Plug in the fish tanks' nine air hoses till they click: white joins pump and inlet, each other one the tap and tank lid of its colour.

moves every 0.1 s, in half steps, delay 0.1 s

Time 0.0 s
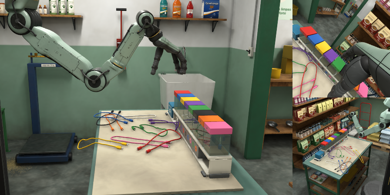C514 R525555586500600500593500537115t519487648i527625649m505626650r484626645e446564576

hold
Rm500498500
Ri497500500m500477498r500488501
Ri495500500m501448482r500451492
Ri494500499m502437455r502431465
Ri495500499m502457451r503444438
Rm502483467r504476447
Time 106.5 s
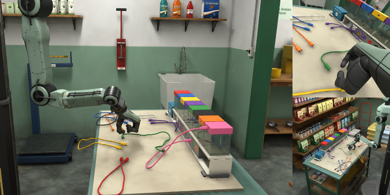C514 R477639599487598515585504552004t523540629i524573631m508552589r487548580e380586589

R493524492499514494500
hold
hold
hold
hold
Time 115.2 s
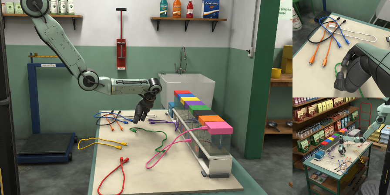C514 R486638640462589473500529596009t523537629i524578631m508553589r486549580e430570603

R498486506455562508500t500497500i500497500m500500501r500499500
R498488506455564505500t500501501m500500501
R499490507457564499500t499500501i499501501m500500501r500500501
R499494507460566496500t501511495i502490495m500500497r500501497
R501496506459568493500t500502500i500501500m499500500r500501500
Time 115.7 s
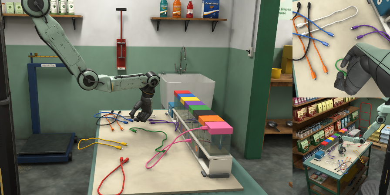C514 R485634641438573469547565560007t523537628i524572630m508553590r486548580e428570608

R503496505458570489500m500500501r500500501
R502500507461568484500
R502502507464566481500i499502501
R499506507466566478500
R499508507469566475500
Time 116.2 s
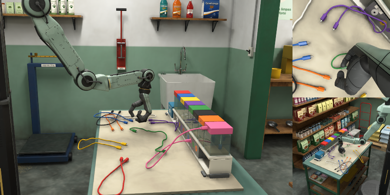C514 R485633643432572487573568492005t523539628i524573630m508552590r486549580e424571612

R497510507470566471500
R497512507472562468500
R494512508476560466500
R491510505479558463500
R489510504480556461500
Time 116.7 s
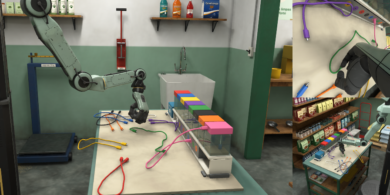C514 R485637646453588503564537433005t523539628i524573630m508552590r486549580e417574615

R486510504483554458500
R486508504487552456500
R482506503488550454500
R476504501492548453500
R473502502494546449500
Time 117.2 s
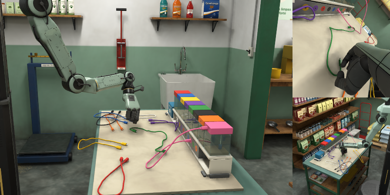C514 R483639647495600503529504404005t523539628i524573630m508552590r486549580e408577617

R470502499497544449500
R467502499500540452500
R471506497501534457500
R481516498503522471500
R490518500503512484500
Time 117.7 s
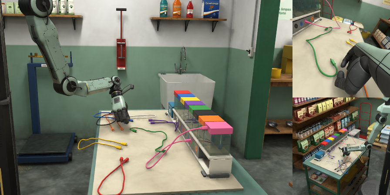C514 R477640647540591494489498401005t523539628i524573630m508552590r486549580e398580615

R496510499
hold
hold
hold
R518506481500492500500t500498500i500502500
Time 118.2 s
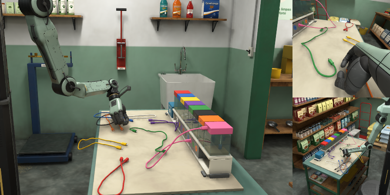C514 R475642646546588493484500401005t523539628i524573630m508552590r486549580e397580615

R534514463500486500500
R534526461500486500500
R527532470500488500500
R514534483500492500500
R502528494
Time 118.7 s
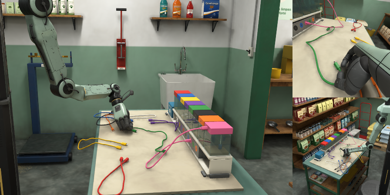C514 R483648639546589498494500400007t523537628i524575630m508552590r486549580e396582610

R500516500
hold
hold
Rt499500501r500499503
hold
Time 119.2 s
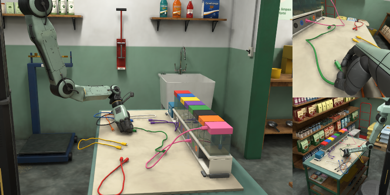C514 R483650638546589499496501400008t523537628i524575630m508552590r487549578e397582610

R497510500t500502501i500499500
Rt499504500i500495500r500500502
R499508502t499504500
Rt499499500i500498500
Rt501510495i502491495m500500498r500500499
Rt502521489i504481489m500499496r500500497
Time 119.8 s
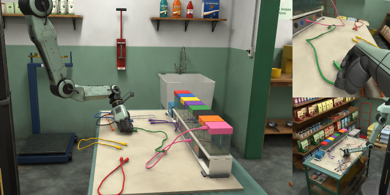C514 R483650639546589499496501400005t523538629i524572631m508552590r487549579e396582610

Rt503529483i505476483r500500497
Rt503524486i504480487m500500496r500500497
Ri504481488m500500496r500500497
Rt504524486i504480488m500500496r500501497
Ri504479486m500500496r500501497
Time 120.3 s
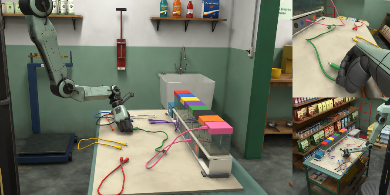C514 R483650639546589499495501400000t523546626i526564627m508552583r487549573e397582610

Rt504526484i505478485m500500496r500501497
Ri505477484m500500496r500501497
Rt504527483m500501497r500501497
R497504498
R497498498m500502499
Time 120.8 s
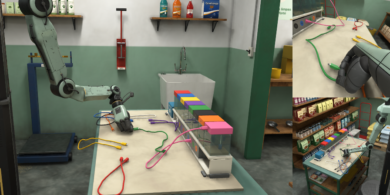C514 R483650639547588498495501400000t522546628i525564629m508552577r487551568e397582610

R497488498i505476483m500501499
R497472498t505528481
R498456499t504525484i505478485m500500499r500501499
R500454500t503521487i504481488m500501497r500501498
R502462501t503518490i503484490
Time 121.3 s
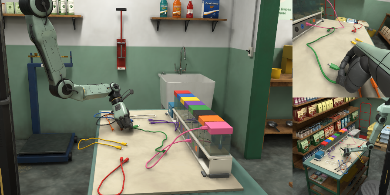C514 R483644638546589498495501400000t522546629i525564630m508554576r487552567e395582609

R502478501t503519489i504483489m500500499
Rt502515492i503486492
Rm500500501r500500501
Rm500500502
hold
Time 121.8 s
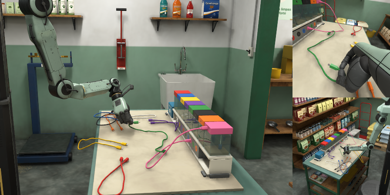C514 R483639639546589498495500400000t522546630i525564631m508554574r487552566e395582608

R501498498
R507490495499500502500
R516480487
R539472467498500506500
R563466443497498513500
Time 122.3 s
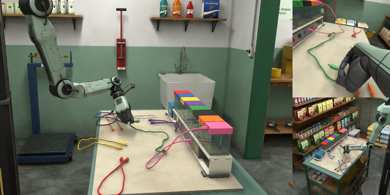C514 R485636636545589498495500400000t522546630i525564631m508554575r487552567e396582608

R582462427497496516500
R590462416500494516500t503517490i503485490
R594462411502492514500t503520488i504482488r500499501
R594462411503488512500t504522486i505480486
R592464410504484511500t504525484i505478484
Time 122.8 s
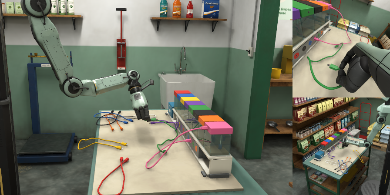C514 R509626615531595500501500400000t522546630i525564631m508554575r487552567e408579607

R589466408504480508500t505527482i506476482
R591468406507478503500t505529479i506474479
R590472403514476501500
R584488398522478495500
R572510397527484488500
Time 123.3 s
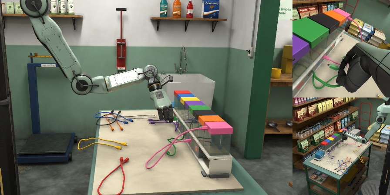C514 R533618590524596515521510403000t522547629i525564631m508554575r487551567e424574598

R544552407530500488500
R518588420530516488500
R502598443526522490500t505529479i506473479
R497584462521522493500
R505552481512516497500
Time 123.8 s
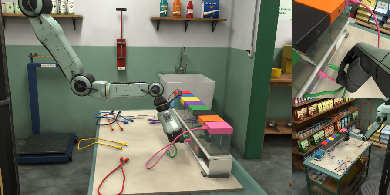C514 R542635569534586538517534407000t522547630i525564631m508554575r487551567e428572585

R515522494504508498500
R513508500
Rt504526482i505476482r500501499
Rt504523486i505479486m500501498r500501498
Rt503519489i504483489m500501497
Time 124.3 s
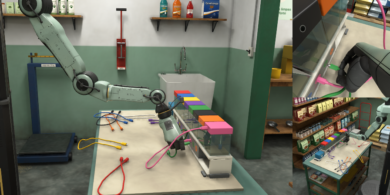C514 R545640567537585539512537408000t522547630i525564631m508554575r487552567e431570583

Rt502515491i503486491m500500499
hold
Rm500499502r500500501
R505504497
R509506495
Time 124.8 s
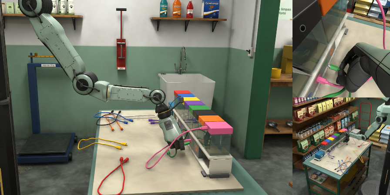C514 R545641567537585539512537408000t522546630i525564632m508554574r487552566e431570583

R511504496
R510502500
R512500502
R510498503
hold
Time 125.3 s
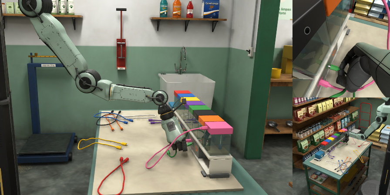C514 R548641567537585539512537408000t522546630i525564632m508554575r487552566e434568583

Ri503486491m500500501r500499501
R503498500t502512493i502489493m500499503r500499502
Rt502509495i502492495m500499504r500498504
Rt501506497i501494497m500499505r500498505
Rm500499505r500499505
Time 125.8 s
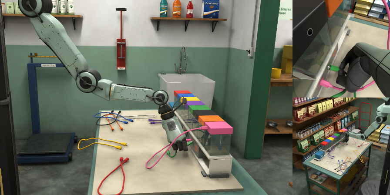C514 R548641567537585539512537408000t522546630i525565632m508553579r487550570e435567583

Rm500500505r500499504
R499500502m500500504r500499503
R490502500
R481502498r500500501
R481502498
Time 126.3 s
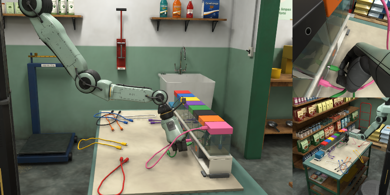C514 R547641567537585539512537408000t521546630i525565632m508552585r487549575e434568583

R488500498t501507496m500500499
Ri502493496r500500499
Rt502508495i502492495m500500498r500501498
Rt502509495r500501498
Ri501491495m500500498r500501498
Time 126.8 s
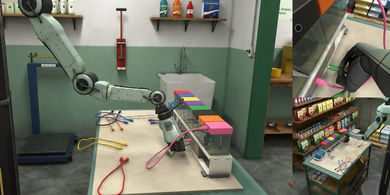C514 R545641566537585539512537408000t522546630i526565632m508552583r487550574e431570583

Rt501510495
R504504498t501511494i501490494m500501498r500500498
R511510496t502511494
R512506497t502512494i502489494m500500498
R510500500t502512493i502488493r500500499
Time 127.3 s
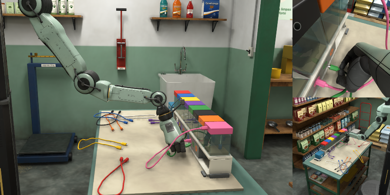C514 R546643566537585539512537408000t522546630i525565632m508553581r487550571e433569583

R509498502t502513493m500500498
R509498502i503487492r500501498
R506498502t503514492
Rt503515492i503486492m500500499
R504496501t503515491i503486491
